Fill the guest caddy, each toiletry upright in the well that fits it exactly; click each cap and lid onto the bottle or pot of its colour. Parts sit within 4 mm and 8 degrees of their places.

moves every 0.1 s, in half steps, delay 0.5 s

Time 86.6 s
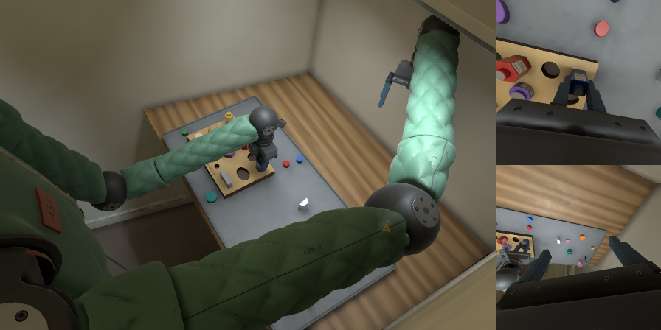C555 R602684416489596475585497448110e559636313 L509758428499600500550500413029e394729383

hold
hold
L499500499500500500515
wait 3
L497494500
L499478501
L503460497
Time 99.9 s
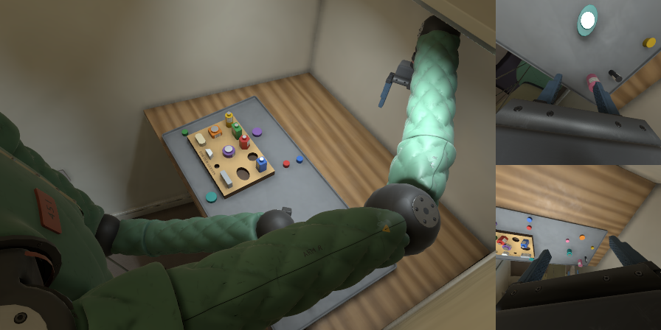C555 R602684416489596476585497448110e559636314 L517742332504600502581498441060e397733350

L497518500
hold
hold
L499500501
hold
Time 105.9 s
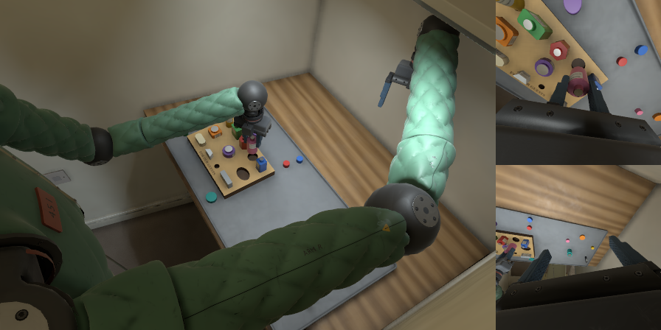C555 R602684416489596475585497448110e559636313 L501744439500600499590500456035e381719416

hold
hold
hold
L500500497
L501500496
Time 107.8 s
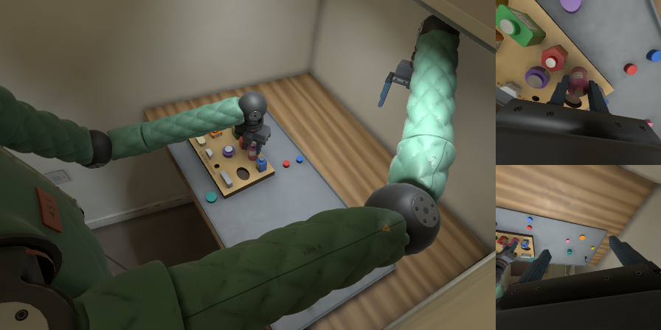C555 R602684416489596475585497448110e559636313 L501756440500600499589500455035e379720415

L499512499
L499508499
hold
hold
L499504499500500500515
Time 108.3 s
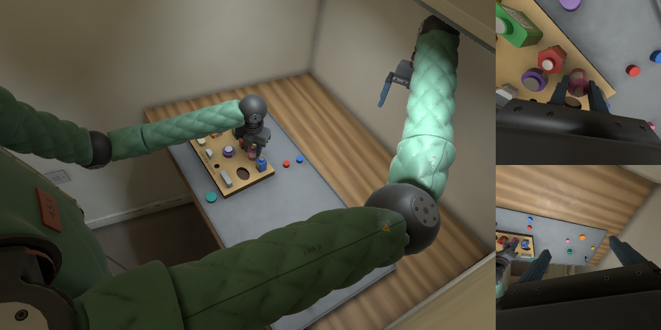C555 R602684416489596475585497448110e559636313 L502759440500600499589500455035e379720414

hold
hold
hold
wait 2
L499488499
L499470499
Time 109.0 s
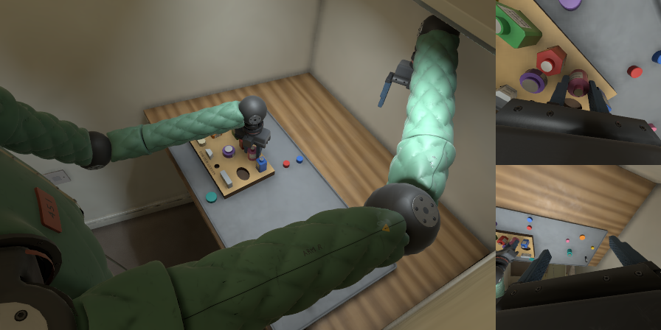C555 R602684416489596475585497448110e559636313 L501760440500600500589500455037e379720414

L501452496
L501442490501500501500
L507438473501504501500
L513444451500508500500
L522454425500510500491
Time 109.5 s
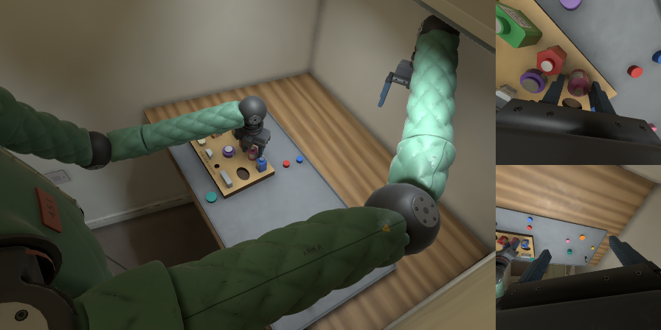C555 R602684416489596475585497448110e559636313 L501760440500600499589500455050e379720414

L526464410500512500500e535502485
L532474398500514500500
L532484396500516500500
L533490389500516500500
L532494390500516500500
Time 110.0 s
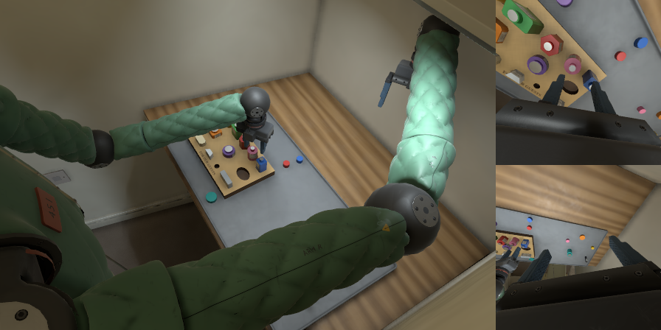C555 R602684416489596475585497448110e559636313 L504745433500600500588500452050e382720415

L532496390500516500500
L533498391499516501500
L533500389499516501500
L532504393500516500500
L532506390499516499500
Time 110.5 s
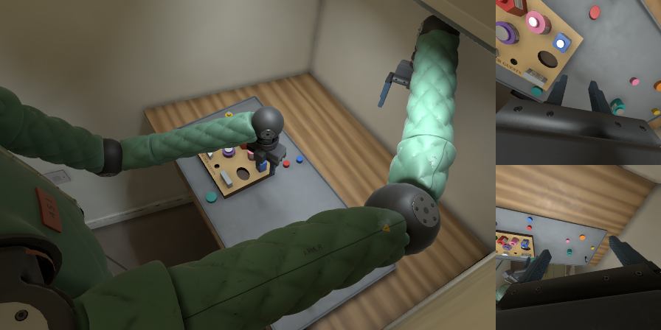C555 R602684416489596475585497448110e559636313 L512740407500600501581500441041e391722408

L533504389499516499500e548500461
L533506389500516500500
L532508393500516500500
L532510390499516499500
L532510393499516499500
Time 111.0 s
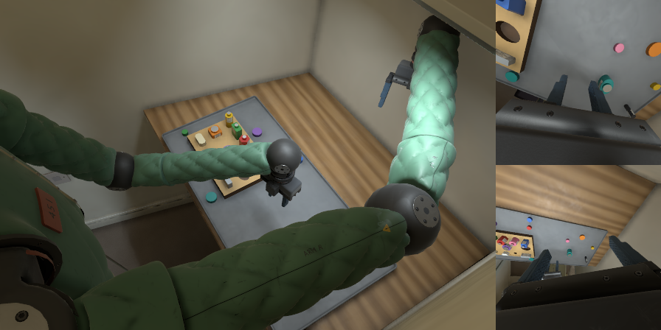C555 R602684416489596475585497448110e559636313 L521740379499600501571501430041e402724397

L532512393500516500500
L532514390500516500500
L529518396499516499500
L528524403499516499500e541488457
L525530417499512499500e536488462
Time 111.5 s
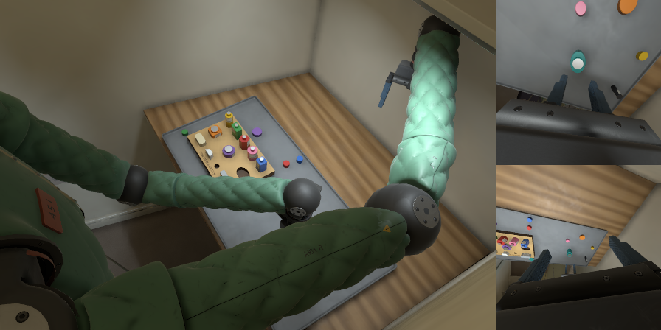C555 R602684416489596476585497448110e559636313 L530742351500600500561500420041e413724385

L517534441500508500500
L509536463500506500500
L502534484
L499522496
hold
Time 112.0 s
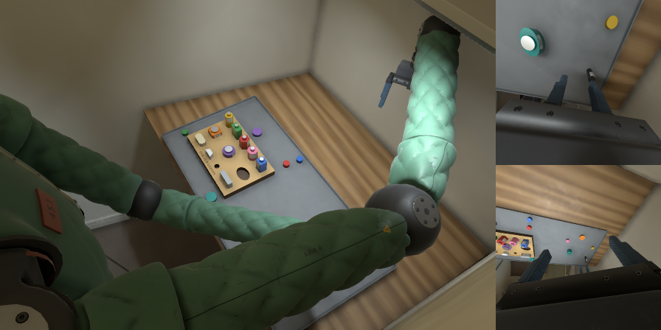C555 R602684416489596476585497448110e559636313 L538747325499600500549501413041e424722371

hold
L497500500
hold
hold
hold
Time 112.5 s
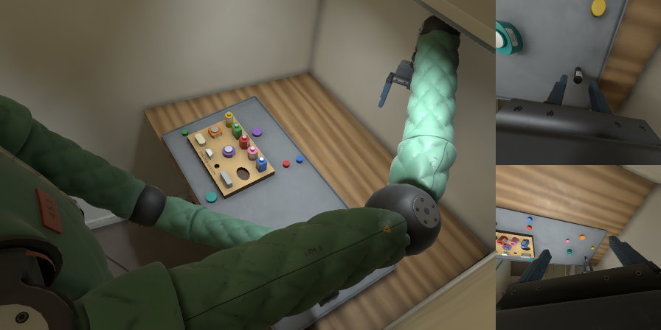C555 R602684416489596476585497448110e559636314 L540754318499600500546501411041e427721367

L496498501
hold
hold
L499500501
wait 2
L497502500499508499500
L497504500500516497500
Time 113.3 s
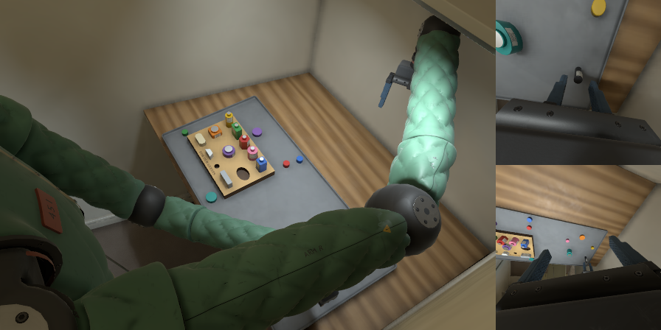C555 R602684416489596476585497448110e559636313 L540754318499600500546501411041e427721367

L497504500500522497500
L497504500500520500500
L496510501500512500500
L496516501
L497524500
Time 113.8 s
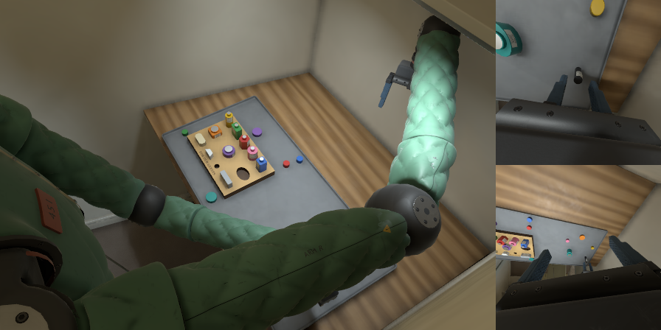C555 R602684416489596476585497448110e559636313 L540754318500600500543500410041e427721367

L497528500
L497524500
L499516501500500500481
L499510501
L497504500
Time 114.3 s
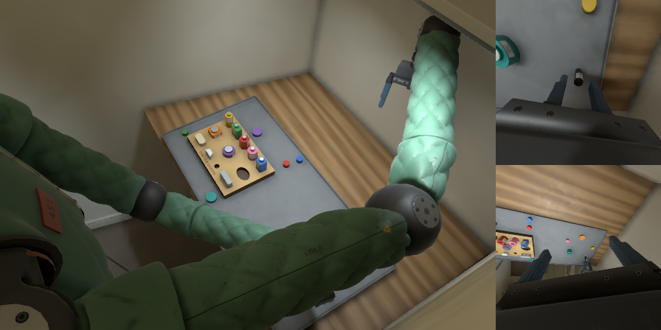C555 R602684416489596476585497448110e559636313 L540757318500600500532500405041e427721370

L497502500
L497500500500500500478
hold
hold
hold
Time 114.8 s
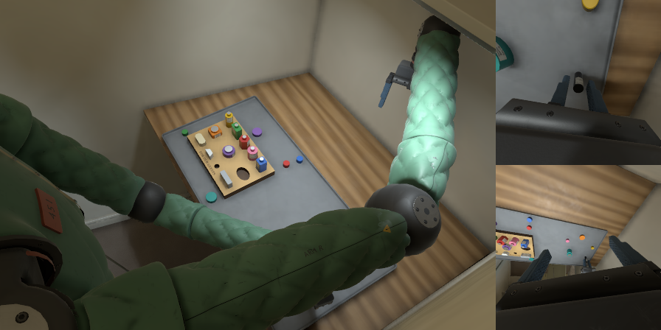C555 R602684416489596476585497448110e559636313 L540762318500600500532500405023e426721370

L497498500
L496484504
L490470513
L474460537
L457460562e468506553
L446462584e454506570
L441470594500500500500
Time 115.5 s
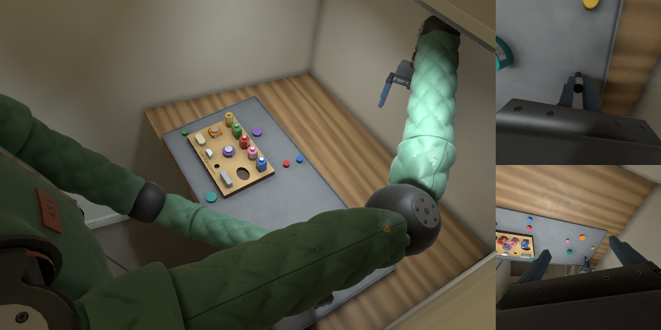C555 R602684416489596476585497448110e559636313 L540762318500600500532500405017e426721370

L437476598
L436480597
L437480598
L436484600
L436486600
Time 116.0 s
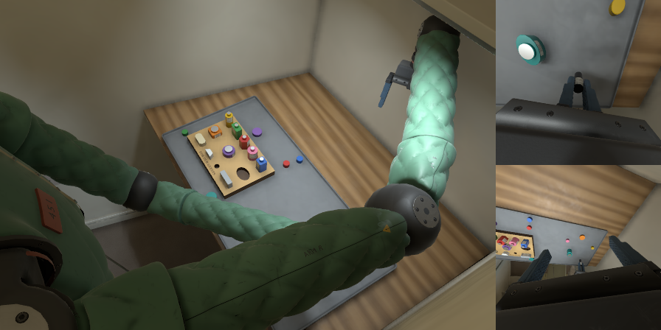C555 R602684416489596476585497448110e559636314 L532752332501600500532500405017e420722379

L436488600e433490572
L437488598e434486570
L436488600e432482567
L436490597
L437490598
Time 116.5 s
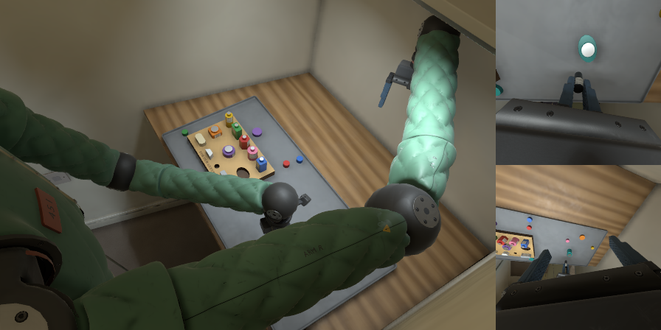C555 R602684416489596476585497448110e559636313 L516747357501600500532500405017e403723396

L437494596
L437494598
L437498598
L438498597
L436504597
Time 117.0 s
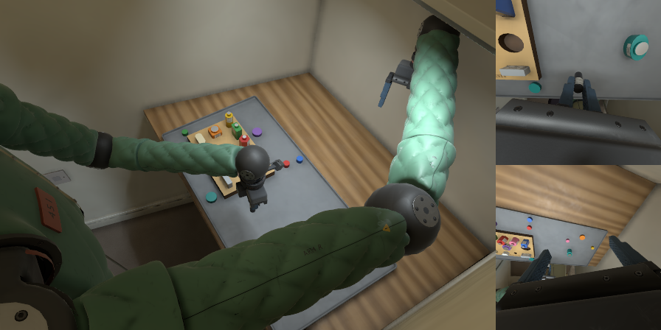C555 R602684416489596476585497448110e559636313 L500744383501600500532500405017e384720414

L438508594
L441514591
L448522579
L460534562
L473544544
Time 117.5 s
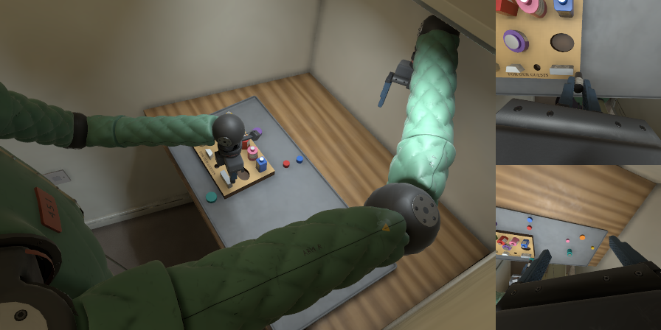C555 R602684416489596475585497448110e559636313 L484743408501600500532500405017e364713427

L484544521
L494532506
L499518499
hold
hold
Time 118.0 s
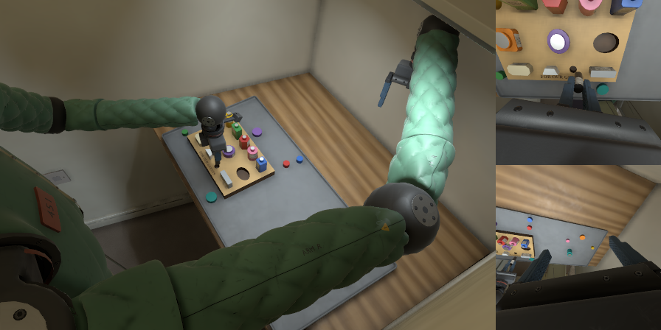C555 R602684416489596475585497448110e559636313 L471748429500600500532500405017e347705436

hold
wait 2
L501500496
hold
L501500496
hold
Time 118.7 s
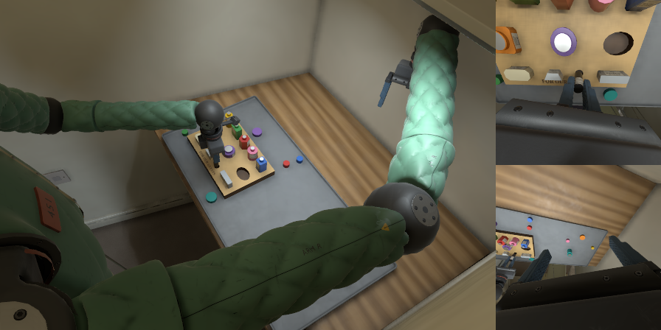C555 R602684417489596475585497448110e559636314 L470754430501600500532500405017e344705435

hold
L499500499500502500500
L499502499500512500500
L500504497501522501500
L500508497501518501500
L500510500
L499512499
L499510499
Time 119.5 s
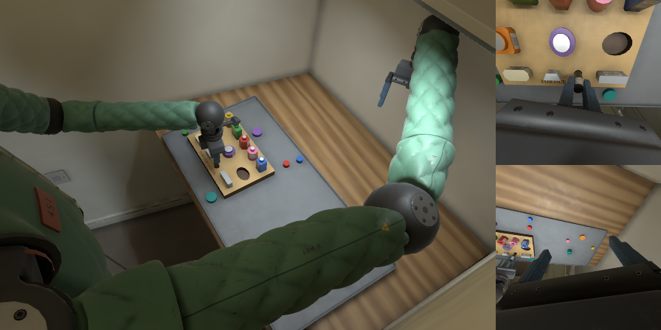C555 R602684416489596475585497448110e559636313 L470754430500600500532500405017e344705435

L500510497
L500512497
L500512497
L499510499
L499510499
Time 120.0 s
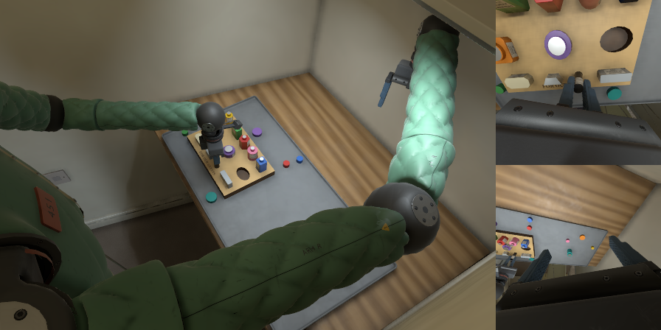C555 R602684416489596475585497448110e559636313 L470756430500600500521500402017e345704436

L499510499
L500506497
L500502497
hold
hold
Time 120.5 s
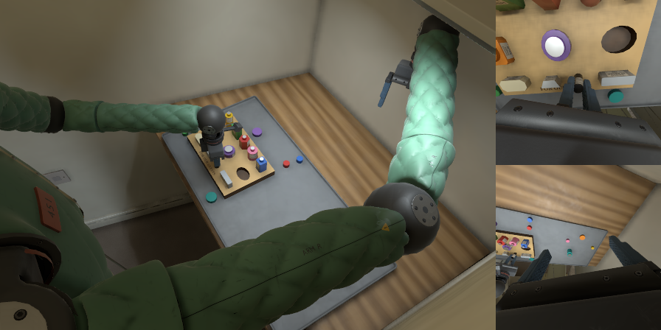C555 R602684416489596475585497448110e559636313 L470759430500600500521500402017e345704436

L499502499500500500515
hold
hold
hold
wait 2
L500488497
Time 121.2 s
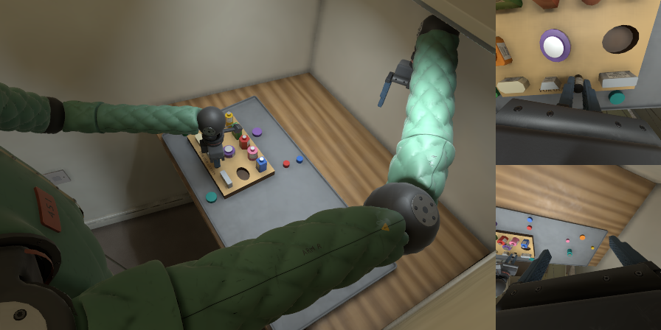C555 R602684416489596475585497448110e559636313 L470760430500600500521500402017e345705435

L500470497
L503454494499500499500
L509446486499498499500
L523446469500494500500
L541454448500492500500
L554466433500490500533
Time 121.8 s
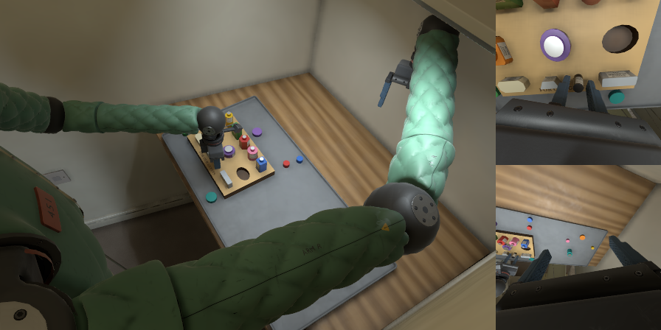C555 R602684416489596475585497448110e559636313 L470760430500600500521500402032e345705436

L564474420500486500500
L569484413500484500500
L571490410500484500500
L571494410500486500500
L573498409500486500500
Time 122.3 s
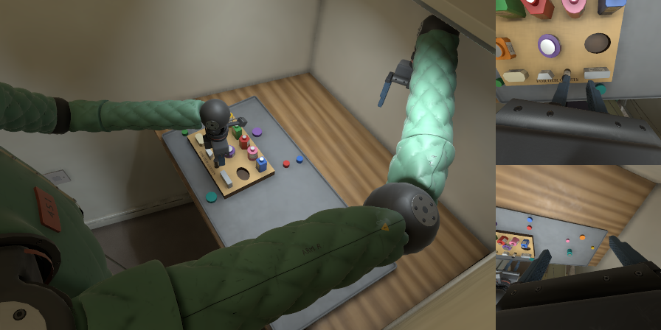C555 R602684416489596475585497448110e559636313 L475748425500600500525500403032e350706436

L570502412500484500500
L570504412500484500500
L570506412500486500500
L570506412500486500500
L569508413501484499500
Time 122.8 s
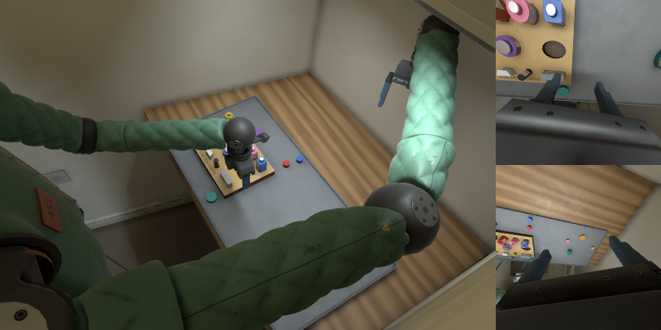C555 R602684416489596475585497448110e559636313 L494743401500600500538500408065e371715424

L567512414501484499500e577508438
L567518414500486500500e574504438
L566524419500486500500e570502437
L551532433499488499500
L539538451500492497500
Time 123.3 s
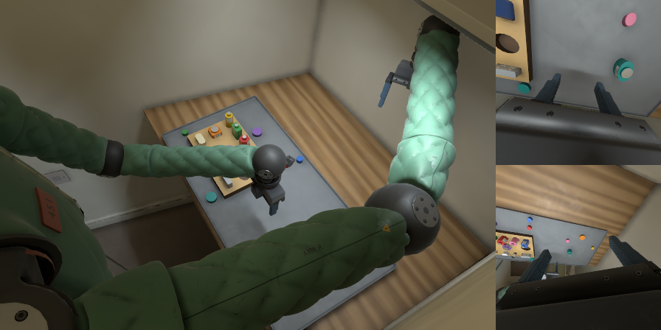C555 R602684416489596475585497448110e559636313 L513745379500600500550500414065e392722407

L521540470
L509536486500498500500
L500524497
L497510500
hold
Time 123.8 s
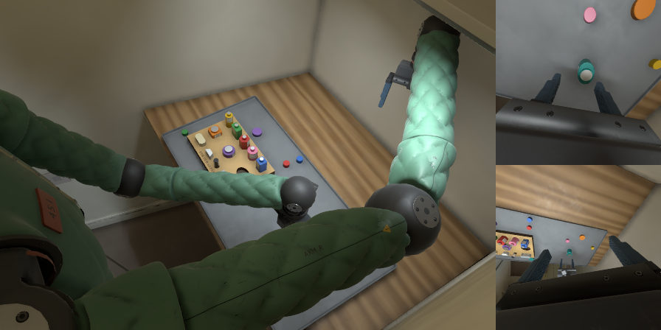C555 R602684416489596476585497448110e559636313 L529751359500600500561500420065e409723391

hold
hold
hold
hold
L497502503
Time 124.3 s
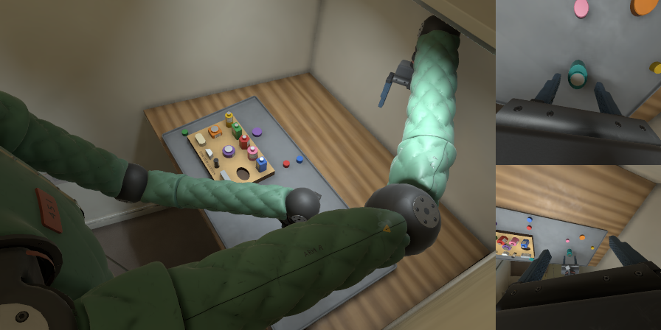C555 R602684416489596476585497448110e559636313 L531757356499600500562500421065e411724387

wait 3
L496510501501500499500
L496522501
L494532500
L497532500
L497526500
L499518501499500499481
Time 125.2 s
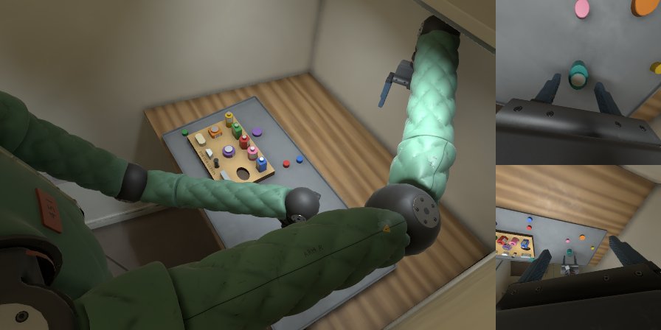C555 R602684416489596476585497448110e559636313 L531757357500600500562500421065e411724387

hold
L500504500
L499502499
L499502499501500499460
L497500500501500499460
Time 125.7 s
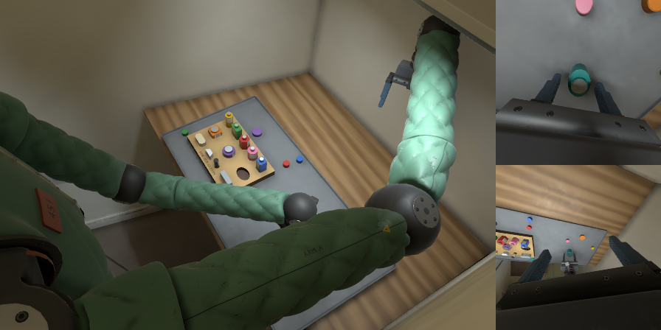C555 R602684416489596476585497448110e559636313 L531764357500600500562500421065e409725386

L497500500500500500490
L497500500500500500490
L497492500500500500490
L496478504500498500500
L489464517500490500500
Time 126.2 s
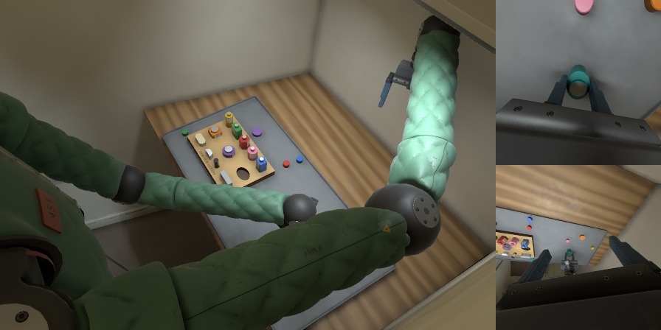C555 R602684416489596476585497448110e559636313 L531765357501600500562500421040e409725386

L477456537500480500500
L466456553500470500500
L460464565500464500500e467506515
L457474568500462500500e463506514
L458480569500460500500e465506510
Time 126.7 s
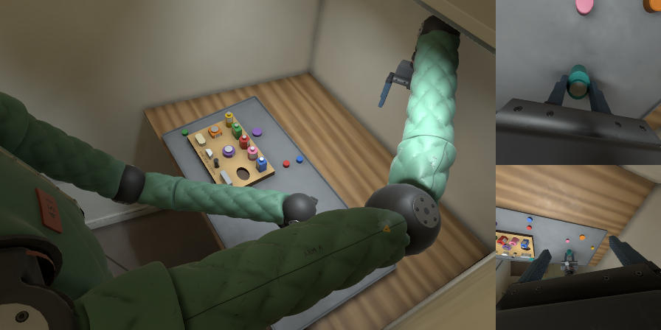C555 R602684416489596476585497448110e559636313 L530763357500600500562500421040e409725386

L458484566500460500500
L458486569500462500500
L458486569501462501500
L458490569501460501500
L460490568500462500500
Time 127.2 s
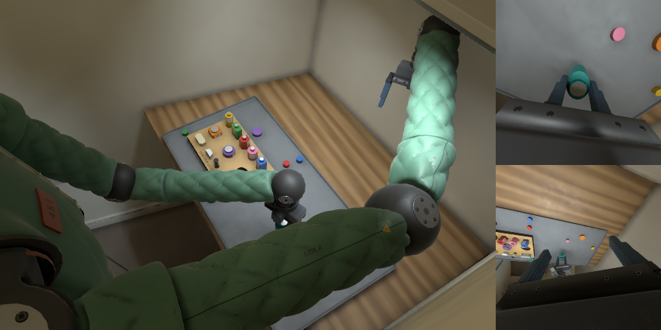C555 R602684416489596476585497448110e559636313 L524754369501600500578499437040e401726389

L458492566500462500500
L460492568500460500500
L460496565500462500500e476504501
L458498566501462501500e476502504
L458500569501462501500
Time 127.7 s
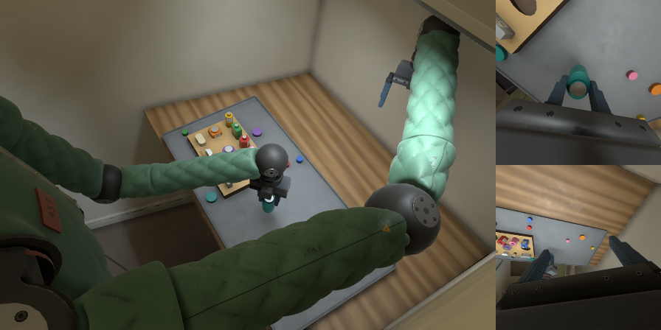C555 R602684416489596476585497448110e559636313 L513750388501600500596500471040e391729389

L460504565500462500500
L463510562500464500500
L467518555501468499500
L473530544503474500500
L481538527501484501500
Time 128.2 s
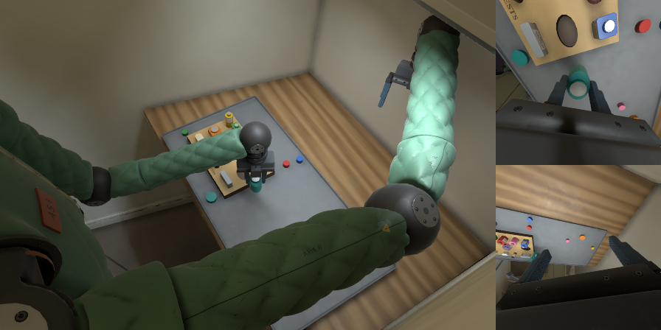C555 R602684416489596476585497448110e559636313 L502748406501600500600499505040e383730388

L491534511
L497522500
L499510499
hold
hold
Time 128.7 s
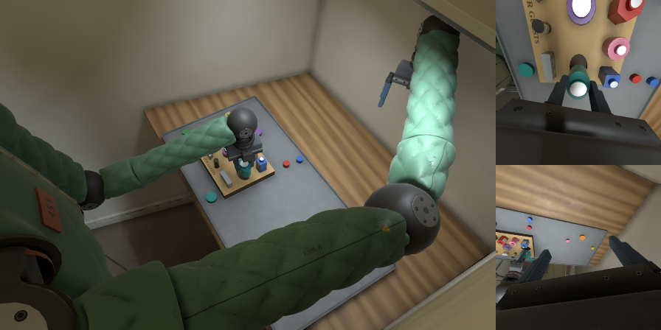C555 R602684416489596475585497448110e559636313 L494752421501600500594499535040e377731385

hold
hold
hold
L500500497
hold
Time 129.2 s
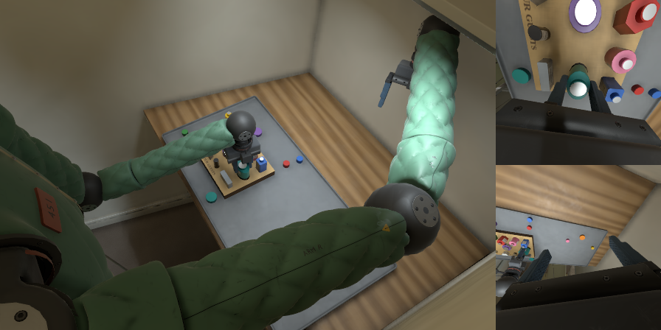C555 R602684416489596475585497448110e559636313 L493757422500600500593500537040e376732384

L500500497
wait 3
L497504500500498500500
L499510501e500498506
L499512501501498499500e499500507
L497510500
L496510499
L499512499
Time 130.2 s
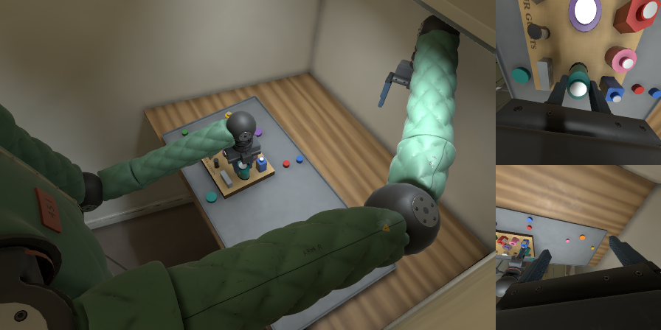C555 R602684416489596475585497448110e559636313 L493757422500600500593500537040e376732384

L500512500
L499510499
L499510499
L499512499
L499512499
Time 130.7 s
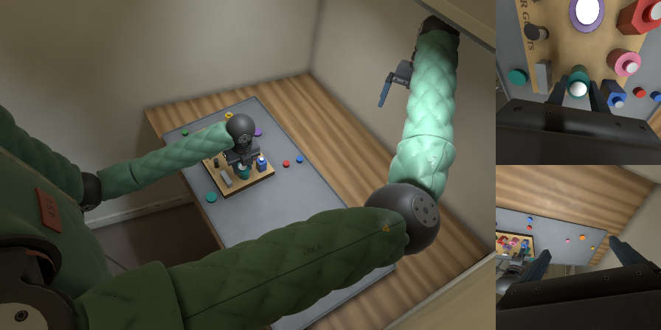C555 R602684416489596475585497448110e559636313 L493760422501600501592499538040e375732384

L499510499
L499506499
hold
hold
L499500499
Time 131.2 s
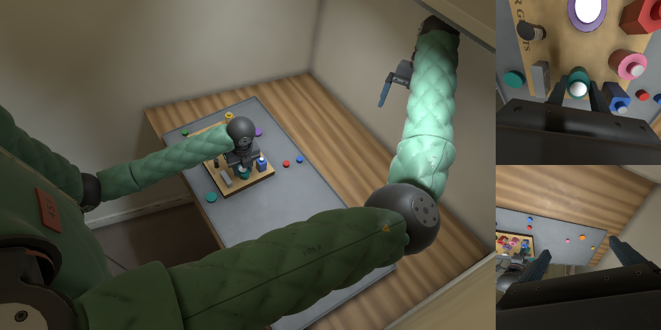C555 R602684416489596475585497448110e559636313 L493763422501600501592499538040e375732384

hold
hold
hold
L499500499500500500515
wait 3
L500494500
L500478500
L504458501500502500500
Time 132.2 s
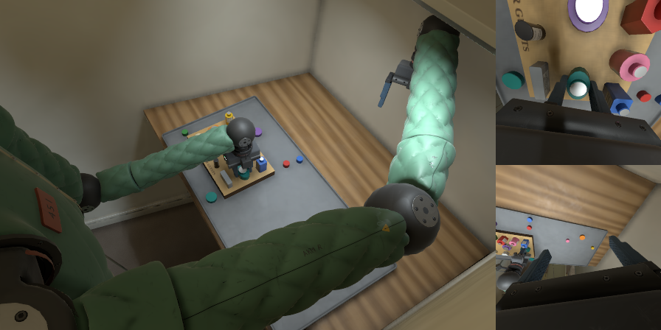C555 R602684416489596475585497448110e559636313 L493764422501600501592499538040e375732383

L510434504499506501500
L521422507500512500500
L537426512500518500500
L552442516500524500493e560476553
L569458522500530500500e572470561
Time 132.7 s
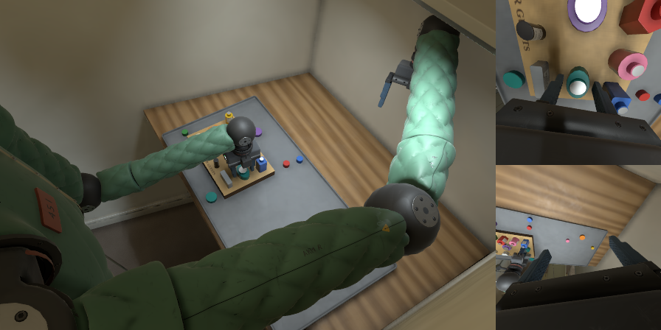C555 R602684416489596475585497448110e559636313 L493763422501600501592499538055e375732384

L578478525500536500500e573466560
L580496525500538500500e573466554
L582508526500538500500e569464550
L576522523500536500500e563466542
L571536520499532499500e558468533
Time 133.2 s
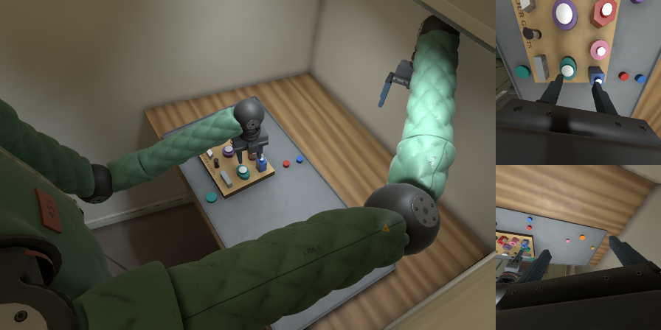C555 R602684416489596475585497448110e559636313 L499747424500600500596499529055e385729391

L559556517499528499500
L545568515500520497500
L525572509501512499500
L510562504501506499500
L503546500
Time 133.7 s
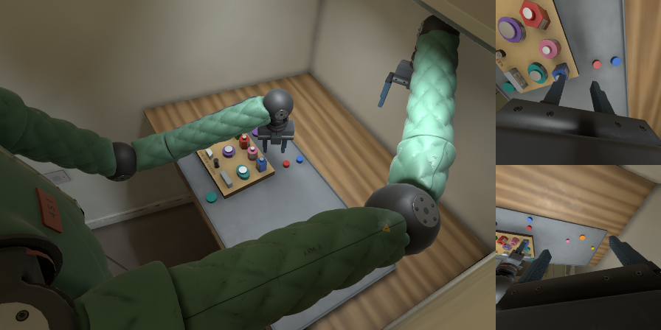C555 R602684416489596475585497448110e559636313 L521745432500600500600500495048e402720405

L500528497
L497514497
hold
L499500499
hold
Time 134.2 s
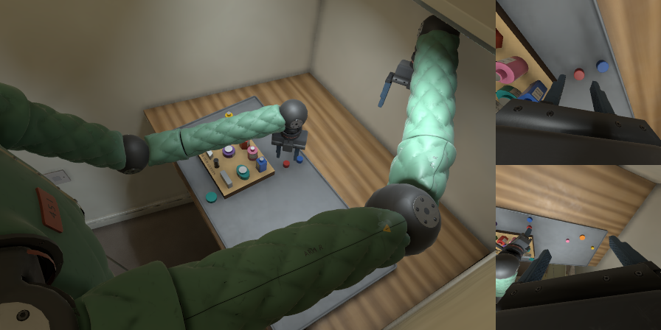C555 R602684416489596475585497448110e559636313 L531760435500600500598500479048e409717407

L499504499
L499518499
L499528499
L500528497
L499520499500500500481
L499512499
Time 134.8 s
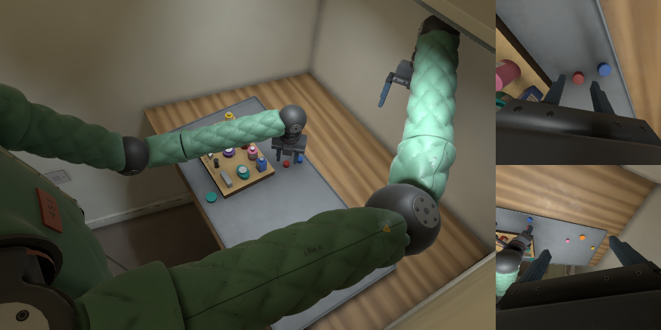C555 R602684416489596475585497448110e559636313 L532764435500600500598500478048e409717406

hold
hold
L499500499500500500471
hold
hold
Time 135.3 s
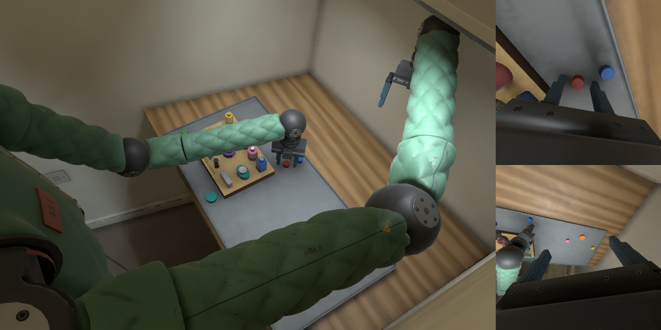C555 R602684416489596475585497448110e559636313 L532769435500600500598500478048e409718405

L497486500
L493468501
L477446511
L456430518
L435426531e453498535
